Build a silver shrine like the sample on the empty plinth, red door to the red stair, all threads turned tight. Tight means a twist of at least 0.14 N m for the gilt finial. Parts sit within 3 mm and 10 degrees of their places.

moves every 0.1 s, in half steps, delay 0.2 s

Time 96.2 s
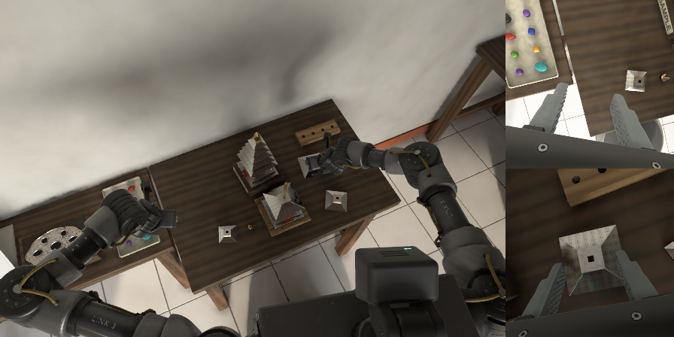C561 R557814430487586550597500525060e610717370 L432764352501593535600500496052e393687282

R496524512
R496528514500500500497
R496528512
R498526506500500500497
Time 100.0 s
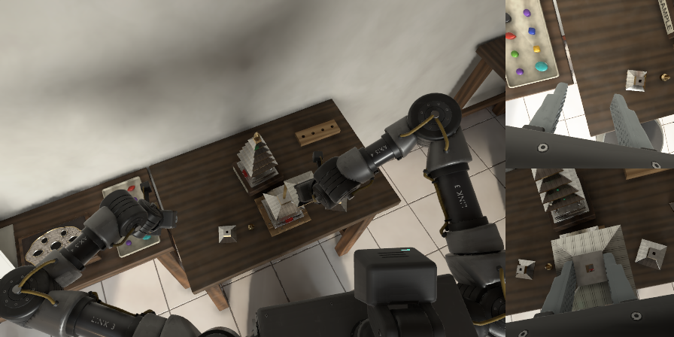C561 R534759374481586547592499539033e591666368 L432764352501593536600500496052e393687282

R486506488
hold
hold
hold
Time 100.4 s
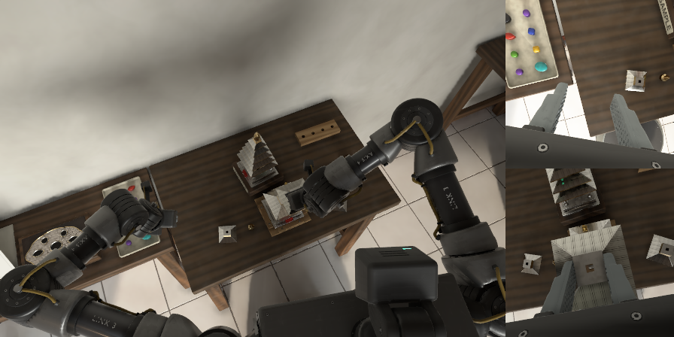C561 R530761371479586547591500540033e586667367 L432764352501593535600500496052e393687282

R496500510
R492500522
R483500540
R477502554
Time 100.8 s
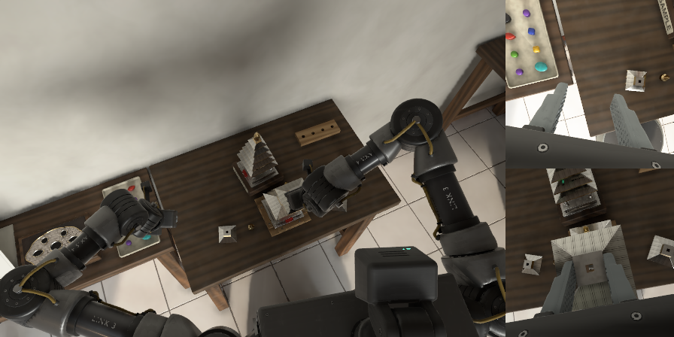C561 R530761372479586547591500541033e586668367 L432764352501593535600500496052e393687282

R477502556500502500500
R481504548
R485508532
R492514516
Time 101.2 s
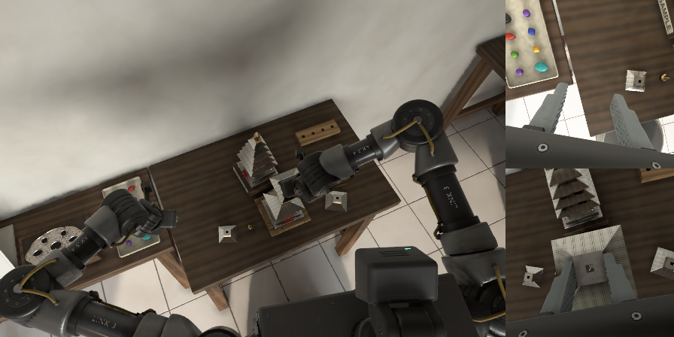C561 R525762382480586547592500540033e588670368 L432764352501594535600500496052e393687282

R498518504
R500520500
R502520500
R500520500
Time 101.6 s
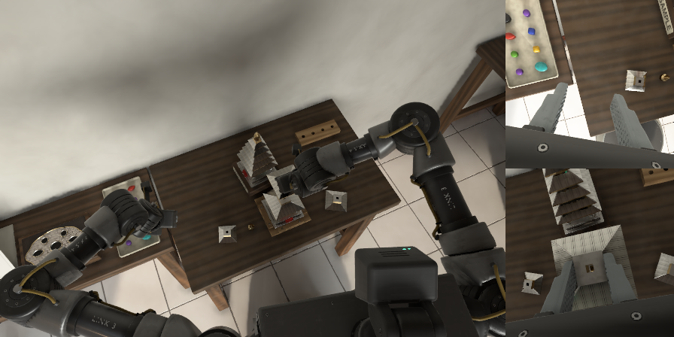C561 R524765385480586547592500540033e588674369 L432764352501593535600500496052e393687282

R502526500
R500532498e490518500
R500546500 Le500496500
R500558500
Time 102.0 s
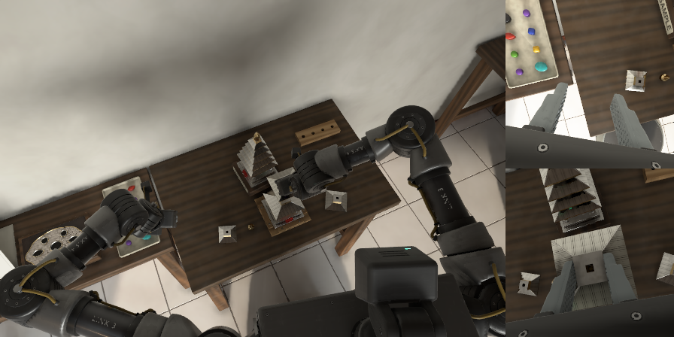C561 R524771385480586547592500540033e587678370 L432764352501593535600500496052e393687282

R502570498
R502574500
R500568500
R502562498
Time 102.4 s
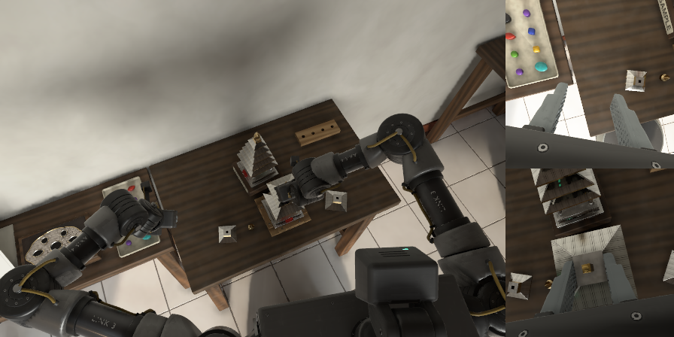C561 R524784386480586547592500540033e586688370 L432764352501593535600500496052e393686282

R502546498
R500532500
R500518500
R500510500
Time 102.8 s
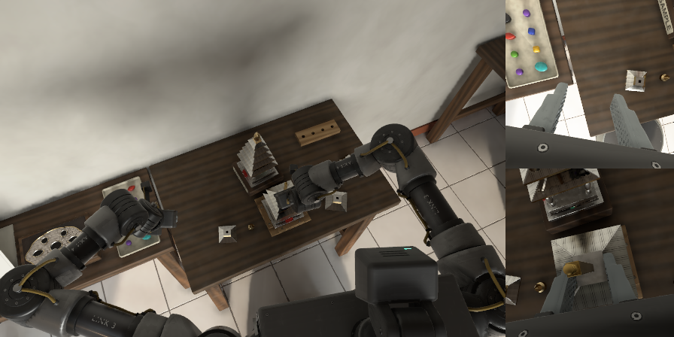C561 R524794385480586547592500540033e585697370 L432764352501593535600500496052e393686282

R502506498
hold
hold
hold
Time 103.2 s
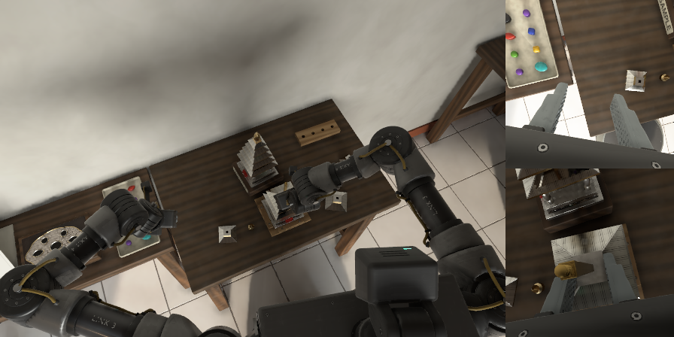C561 R524796386480586547592500540033e585698370 L432764352501593535600500496052e393686282

R500502500500500500515
hold
hold
hold
hold
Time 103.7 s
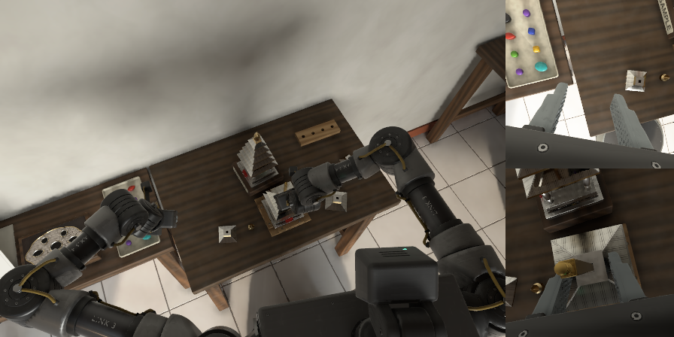C561 R524796385480586547592500540048e585698370 L432764352501593535600500496052e393686282

hold
R504490492500500500508
R508482484
R513468472
R521462464
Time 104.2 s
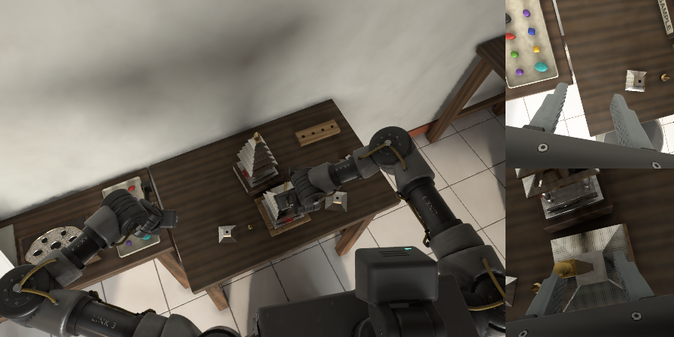C561 R524795385480586547592500540056e585697370 L432764352501593535600500496052e393686282

R539462465498508500500e506462502
R565474469496516498500
R590486476496524498500
R612498482496530498500
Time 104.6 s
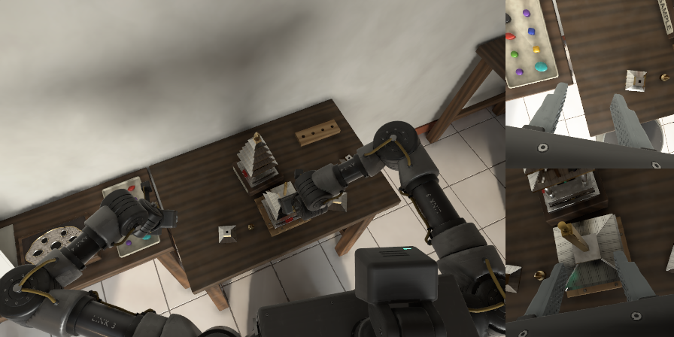C561 R530788378481586547593500537056e587690371 L432764352501593535600500496052e393687282

R620518498494536498500
R618538514494536498500
R601562532494534498500e570540511
R585578548494530498500e568552503
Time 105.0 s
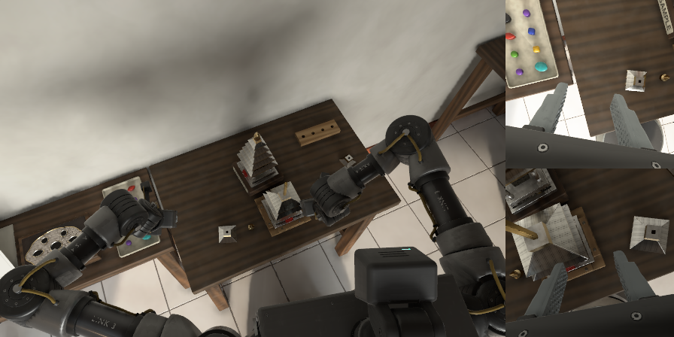C561 R548788375490587548598500520056e594690372 L432764352501593536600500496052e393687282

R567582553496526500500e570566499
R557578551496522500500e570574493
R547566541498518500500
R537550533498514500500
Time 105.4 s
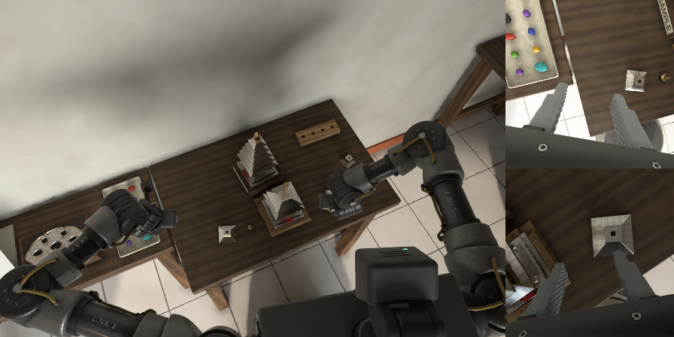C561 R566802384501589545600500499056e609700373 L432764352501593536600500496052e393687282

R528536523500510500500
R518522516500506500500
R508512508
hold
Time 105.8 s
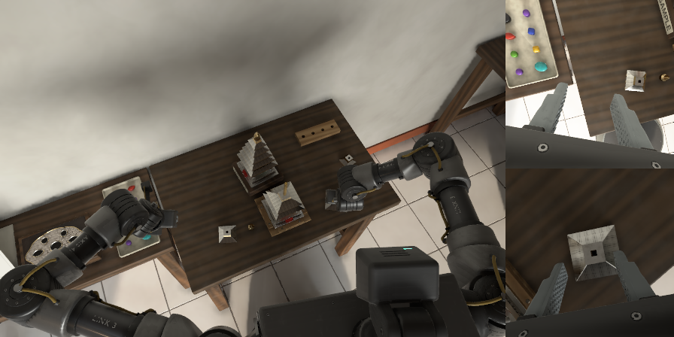C561 R575814391506590543599499487056e617710372 L432764352501593535600500496052e393686282

hold
hold
R500510506500500500487
R502522510
